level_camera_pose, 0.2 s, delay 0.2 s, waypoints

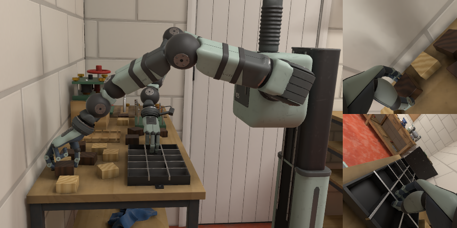R -49 378 1114, -2 100 -6, 14 -6 -99, 1, tips 13 33 105, 20 47 106, 5 46 106, -9 36 47. L -297 364 921, -1 100 0, 97 1 23, 47, tips 13 -9 105, 20 -69 105, 5 -69 105, -8 -36 47. Base. Camera 404, 1 22 98, 100 -3 0
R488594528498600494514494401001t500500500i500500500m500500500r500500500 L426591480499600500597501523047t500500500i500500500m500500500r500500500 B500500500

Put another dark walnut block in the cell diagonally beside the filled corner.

R488589528498600494514494401004t500498499i500502500m500502500r500499500 L438581480499600500597501523032t501485499i500508499m500508499r500501500
